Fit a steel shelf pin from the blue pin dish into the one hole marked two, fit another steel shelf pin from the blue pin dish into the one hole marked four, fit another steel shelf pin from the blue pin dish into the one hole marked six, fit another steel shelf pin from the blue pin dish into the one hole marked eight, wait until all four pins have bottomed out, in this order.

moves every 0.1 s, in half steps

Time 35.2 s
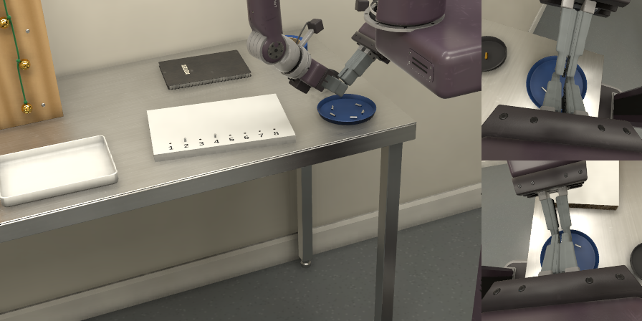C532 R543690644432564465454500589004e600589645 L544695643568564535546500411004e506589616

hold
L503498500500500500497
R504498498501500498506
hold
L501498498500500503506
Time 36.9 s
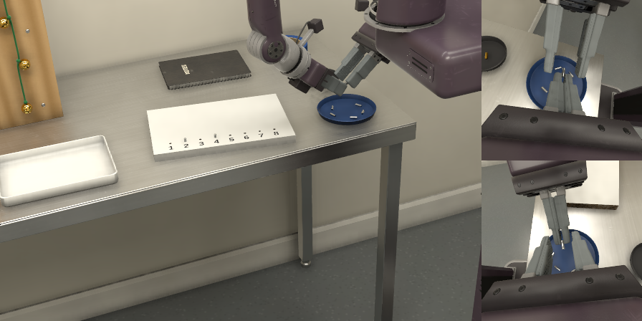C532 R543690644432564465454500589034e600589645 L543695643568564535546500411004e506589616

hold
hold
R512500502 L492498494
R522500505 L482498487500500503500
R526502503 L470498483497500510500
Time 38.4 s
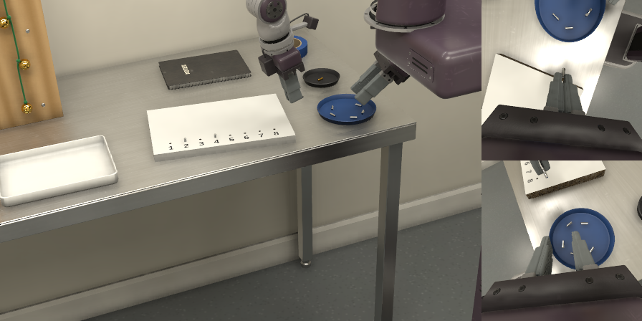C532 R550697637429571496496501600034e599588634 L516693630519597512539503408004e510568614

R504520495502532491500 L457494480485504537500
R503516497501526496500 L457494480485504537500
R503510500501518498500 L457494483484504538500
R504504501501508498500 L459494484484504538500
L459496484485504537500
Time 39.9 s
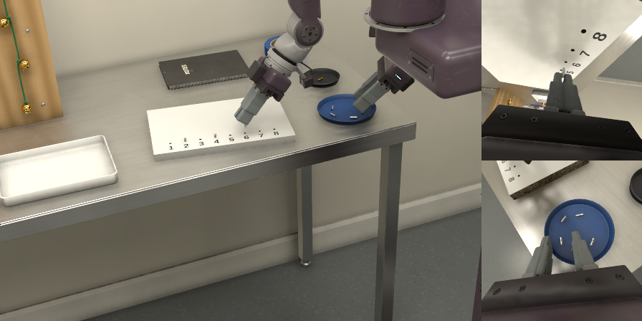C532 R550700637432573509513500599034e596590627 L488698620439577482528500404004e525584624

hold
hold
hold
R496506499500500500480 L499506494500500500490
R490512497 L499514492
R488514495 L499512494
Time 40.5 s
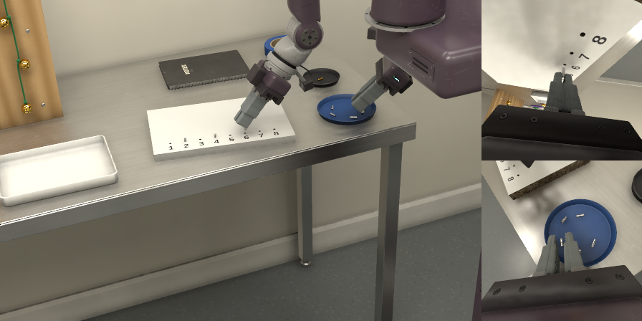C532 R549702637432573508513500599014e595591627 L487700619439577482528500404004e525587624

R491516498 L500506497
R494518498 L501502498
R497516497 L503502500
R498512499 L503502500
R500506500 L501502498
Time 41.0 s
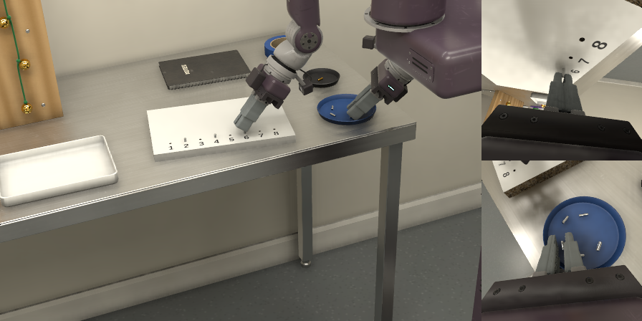C532 R547707637432573508513500599014e594596626 L487702619439577482528500404004e524588624

hold
hold
L503502500
R504498498 L503506500
L501506498
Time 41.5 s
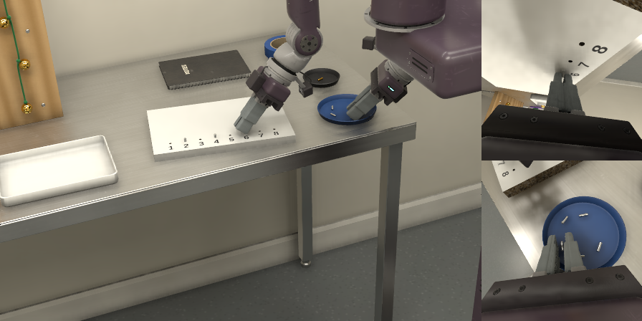C532 R547707637432573508513500599014e594596626 L487703619439577482528500404004e524590624

R501498498 L501502498
hold
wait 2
R503498500500500500496 L503500500500500500510
hold
R501498498502500501497
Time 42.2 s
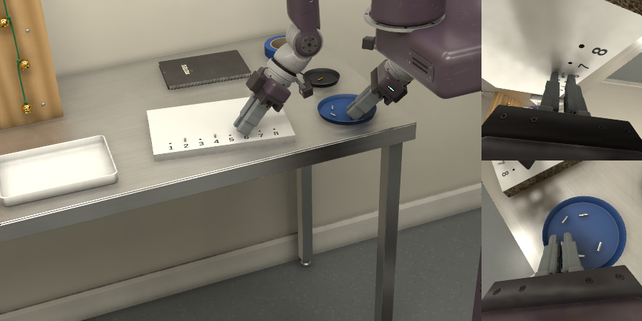C532 R547707637433573508513500599010e594596626 L487704619439577482528500404014e524590624

R501498498502500501497
hold
R503498500500500500497
hold
hold
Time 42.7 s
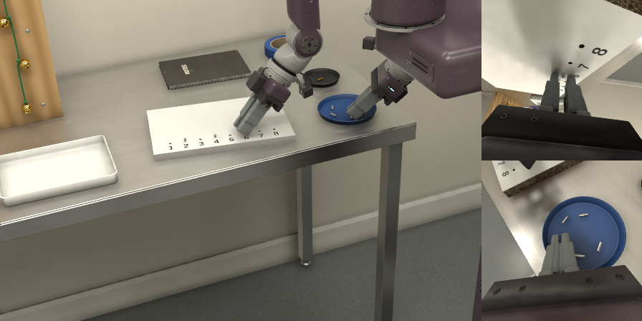C532 R547707637432573509513500599003e594596626 L487704619439577482528500404014e524590624

R501498498
hold
R501498498500500500506
hold
hold
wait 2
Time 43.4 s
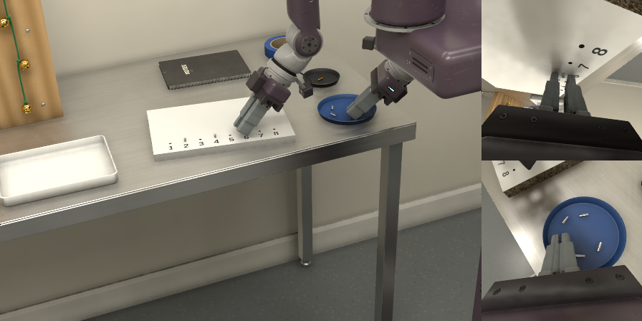C532 R547707637432573509513500599004e594596626 L487704619439577482528500404014e524590624

R503488500 L504488498
R502476501 L506474499501500498500
R500468500499492502500 L512464502504500493500
R499468502499484504500 L517462504508498484500
R497468503498476506500 L525464508512496473500
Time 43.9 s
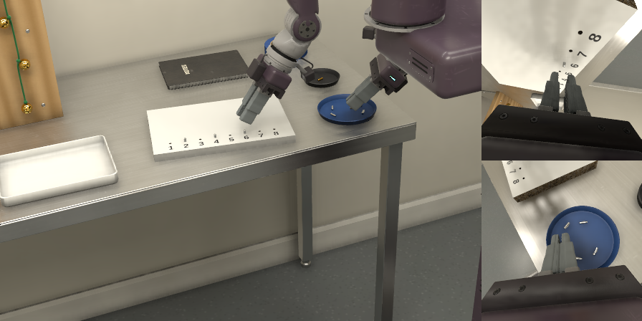C532 R547701637431572505507500600004e595591628 L489697620444581485528501404014e524581623

R498468506498470506500 L531470510514496467500
R496470507499466507500 L535478511515496466500
R497472510498466509500 L538484514514496465500
R495474512496468507500 L541488513515496463500
R496474515498468506500 L544490516515496463500
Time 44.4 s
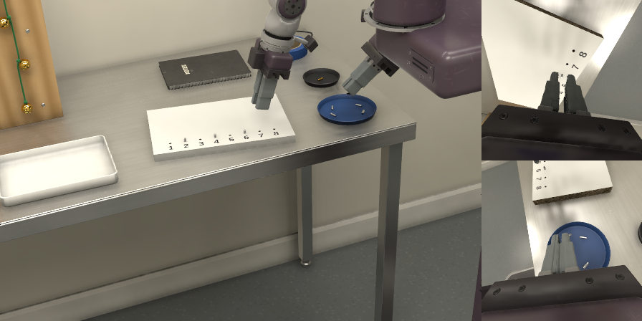C532 R545694640429568483478501598004e599588637 L498692623472596495532504406014e520568616

R494478516499466507500 L545494514515496463500
R493480518499468507500 L545496514517496464500
R496486515498476506500 L545498514517498464500
R499492507499484504500 L547498516515498463500
R502496501 L548500514515496463500
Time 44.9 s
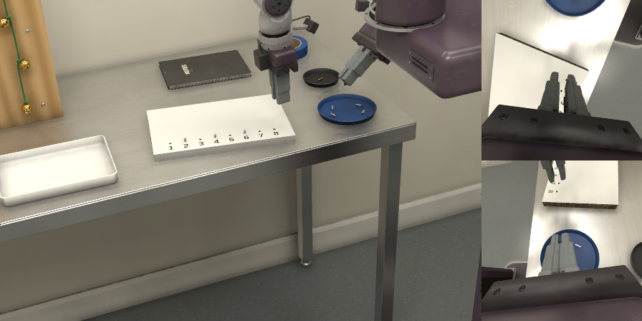C532 R544690644432564465454500589004e600589644 L511691628508599509537505407014e514566612

L547502516515496463500
R503498500500500500500 L548502517515496463500
L548500517515498463500
L547502518516498462500
R501498498 L547502518515496463500
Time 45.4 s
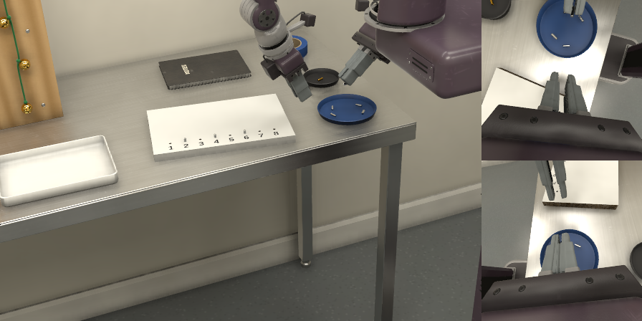C532 R544690644432564465454500589004e600589644 L522692633536591520541504409014e508571610

L547502518515496463500
L549502520515496463500
L549504520515496463500
L546504520514496465500
L546504520512496473500
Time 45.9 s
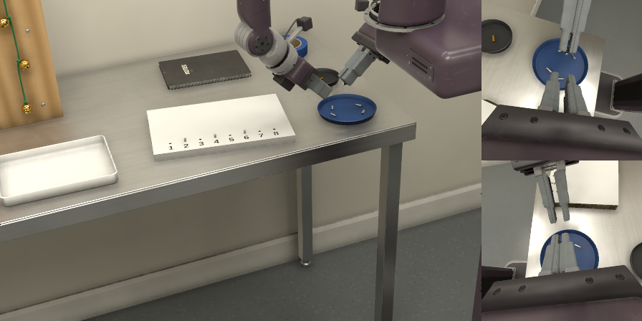C532 R543690644432564465454500589004e600589644 L535693639564570533545500411014e505584610

L546504520508498481500
L538504516
L531502513503498497500
L522500508
L512500505
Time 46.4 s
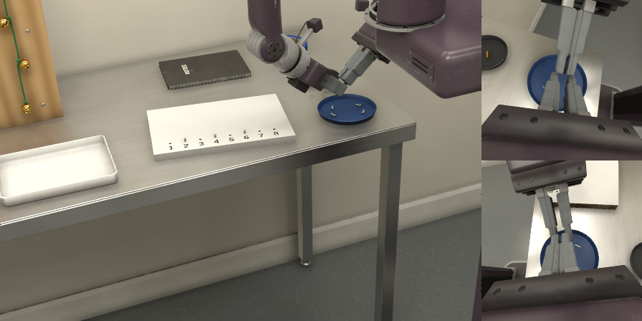C532 R544690644432564465454500589004e600589644 L543694642568565535546500411014e508589614

hold
hold
hold
L501498498500500500496
hold
L503498500500500500497
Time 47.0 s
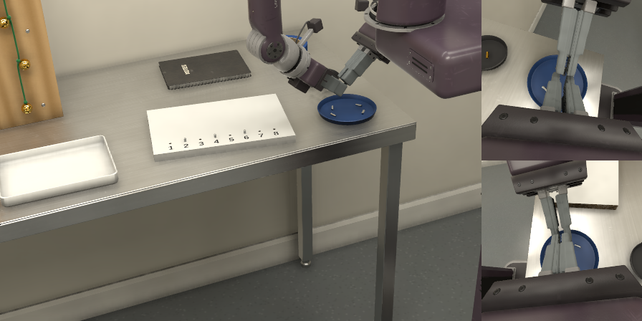C532 R543690644432564465454500589004e600589644 L543695643568564535546500411009e508589614

hold
L503498500500500500497
hold
hold
L503498500502500501506
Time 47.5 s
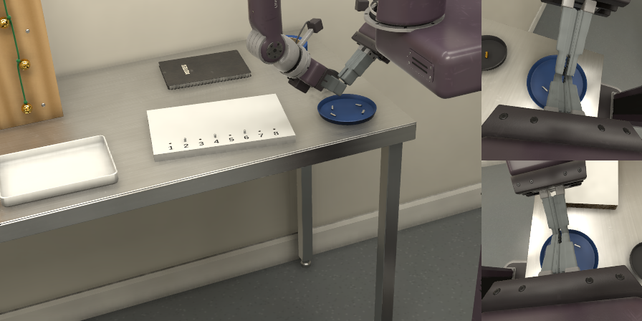C532 R543690644432564465455500589004e600589644 L543695643568564535546500411003e508589614

hold
hold
hold
hold
R503498497500498500530
hold
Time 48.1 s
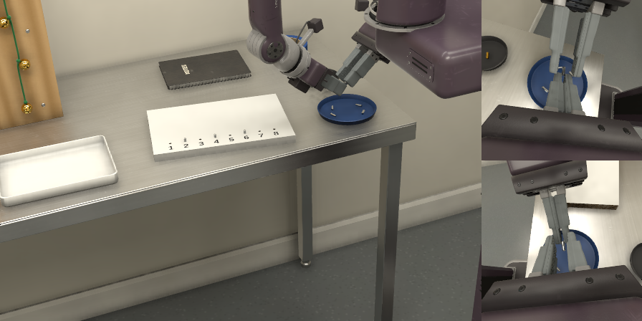C532 R544690644432564465454500589021e600589644 L543695643568564535546500411004e508589614

hold
hold
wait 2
R512494505 L492496494
R522488511503500497500 L482496487
R533482514502502494500 L474494484496502507500
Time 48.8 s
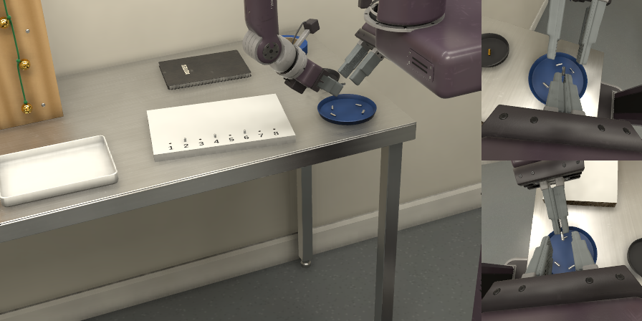C532 R546688645433566465454500589034e601587645 L540694641568565535546500411004e507589613

R539480519502500494500 L470494483493506518500
R543478520502500494500 L468492482490508525500
R545478521504500493500 L468492482487510531500
R545478521505500494500 L468492482486510535500
R542480519505498494500 L468492482486510535500
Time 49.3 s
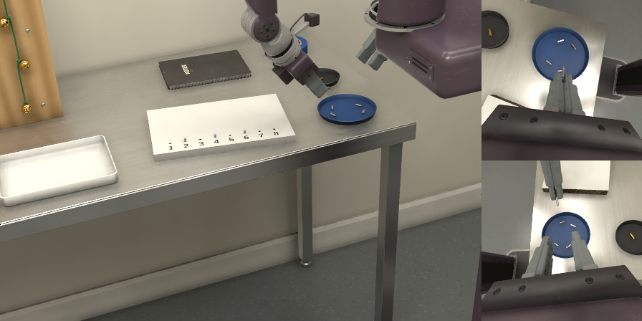C532 R558683651437570468454499589034e608579648 L531693637551583524539503408004e508578612

R536482517504498493500 L468492482487512534500
R530486514502500494500 L469494484487512534500
R519490508501500496500 L469494484487512534500
R512494505501500496500 L468494482487510534500
L468494482489510535500
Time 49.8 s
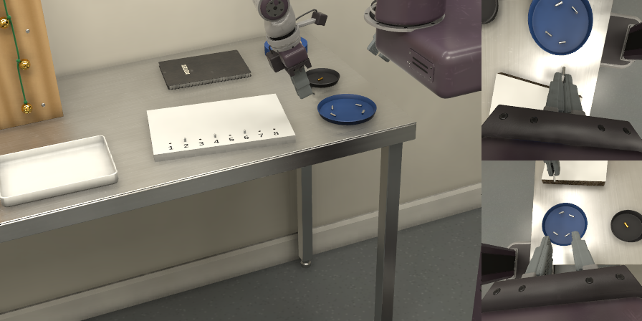C532 R563680654440574469454500589034e611574649 L523691633528595512529503405004e514568614

L470494483491512536500
L470494483491512536500
L470496483491510536500
L470498483491510536500
L471498481491510536500
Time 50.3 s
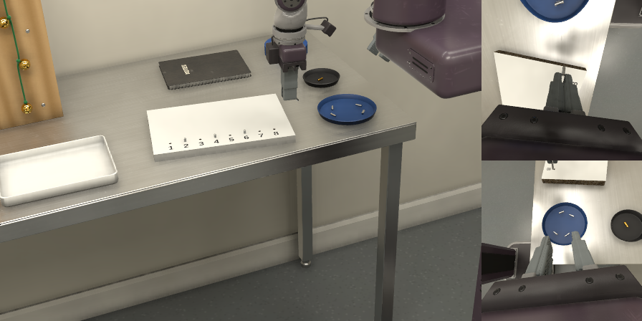C532 R563680654440574469454500589034e611574649 L513691628494600502518503402004e521565616

L473500483493510536500
L473504483493510536500
L473506483492510538500
L474510484492510538500
L479516488495510537500
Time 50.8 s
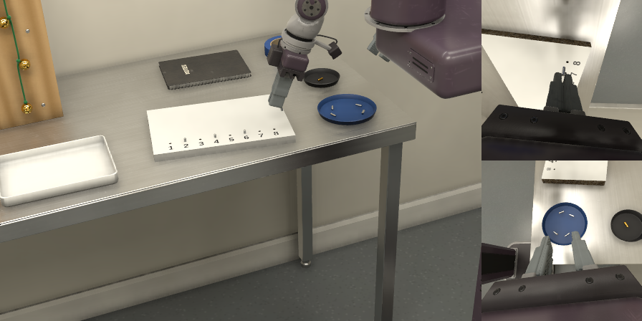C532 R563680654440574469454500589034e611574649 L505693624462593498508501400004e528569620

L483520489496510536500
L489522491497508529500
L495522493496504520500
L498516496498502512500
L501508498
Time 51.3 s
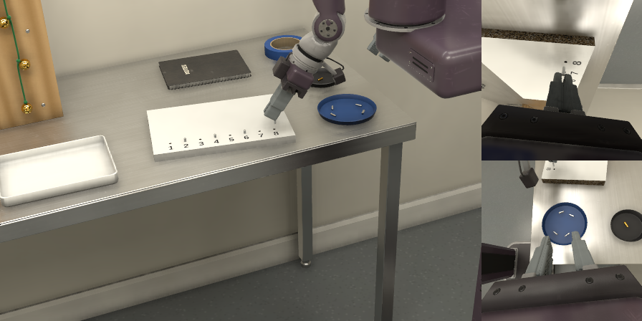C532 R563680654440574469454500589034e611574649 L503698623445584498503500400004e533580625

hold
hold
hold
L498506496500500500490
L495512493
R501498498 L497510495
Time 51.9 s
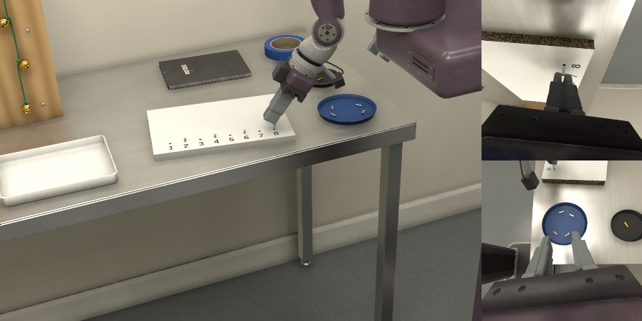C532 R563680654440574469454500589034e611574649 L503700622445584498503500400004e533582625

L500504497
L501502498
L503502500
L501502498
L501502498
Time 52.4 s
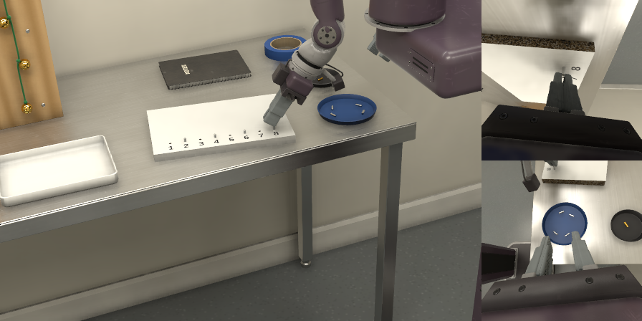C532 R563680654440574469454500589034e611574649 L502701622445584498503500400004e533584625

hold
hold
hold
L501502498
L501506498
L501506498
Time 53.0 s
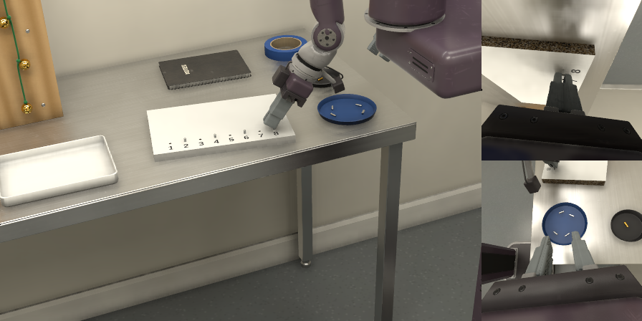C532 R563680654440574469454500589034e611574649 L503703622445584498503500400004e533585625

L501504498
hold
Le502500486
hold
hold
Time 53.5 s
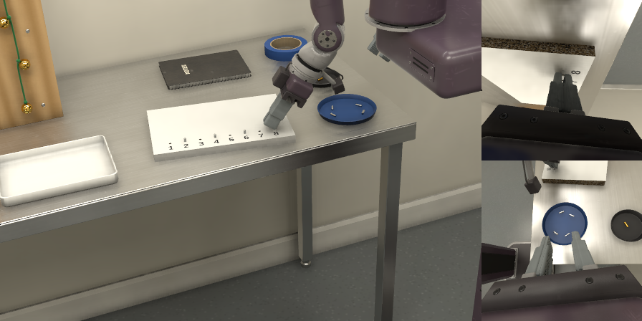C532 R563680654440574469454500589034e611574649 L503703622445584498503500400004e533586624

L501500498500500500510
hold
hold
hold
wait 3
L500498497
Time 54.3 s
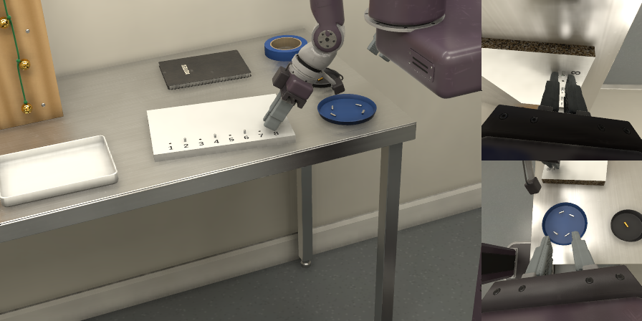C532 R563680654440574469454500589034e611574649 L503703622445584498503500400014e533586624

hold
hold
hold
L504488498500500500526
L507474498
L514460499
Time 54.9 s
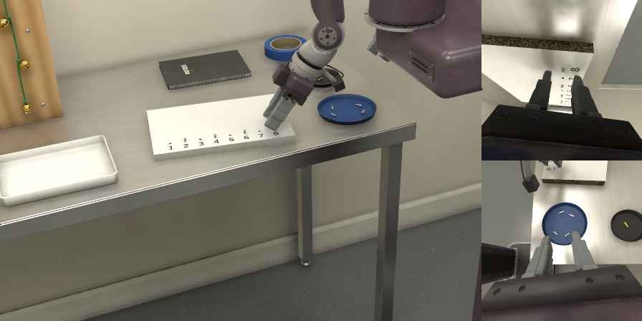C532 R563680654440574469454500589034e611574649 L503702622445584498503500400034e533583624

L523450501
L531450500
L538452501
L541458500
L544462500
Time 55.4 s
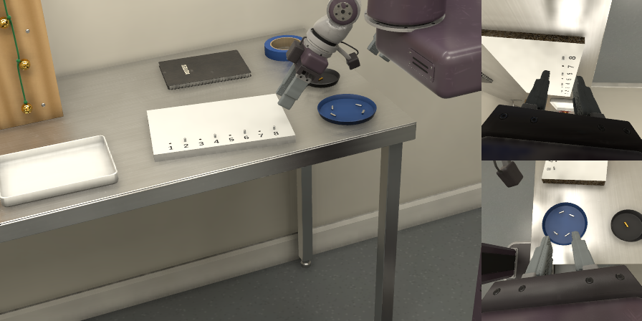C532 R563680654440574469454500589034e611574649 L511688622445584499503500400040e542571624

L541468500
L536472501
L526482500
L518488500
hold
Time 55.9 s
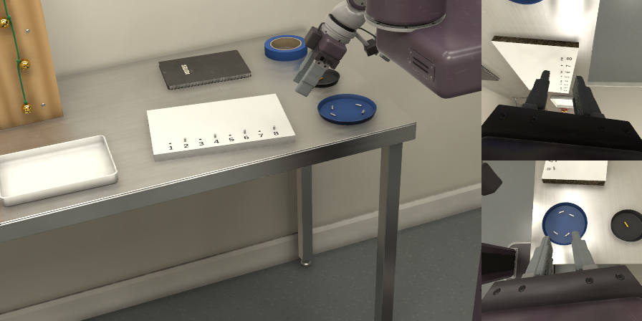C532 R563680654440574469454500589034e611574649 L520682623445584498503500400040e551565624

hold
L501498498
hold
hold
hold
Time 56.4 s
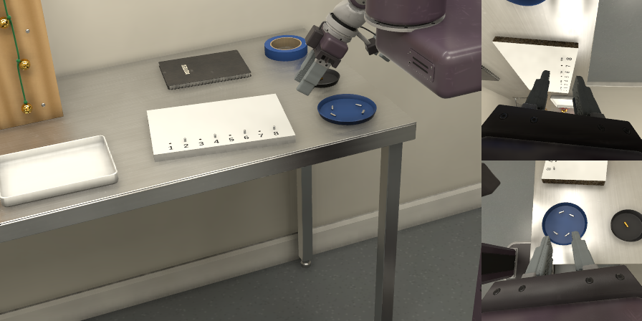C532 R563680654440574469454500589034e611574649 L520682623445584498503500400040e551564624

hold
hold
hold
hold
hold
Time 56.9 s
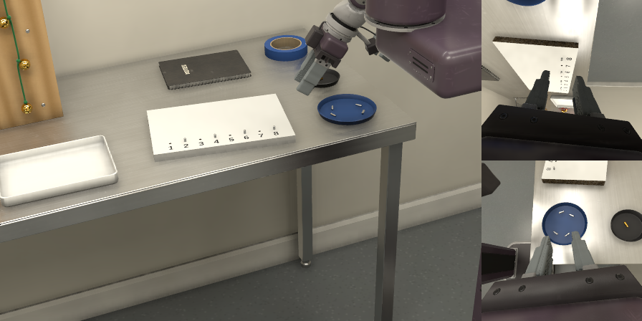C532 R563680654440574469454500589034e611574649 L520682623445584498503500400040e551564624

hold
hold
hold
hold
hold
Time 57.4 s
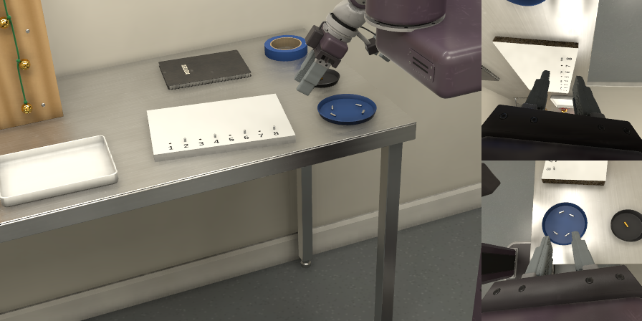C532 R563680654440574469454500589034e611574649 L520682623445584498503500400040e551564624

done
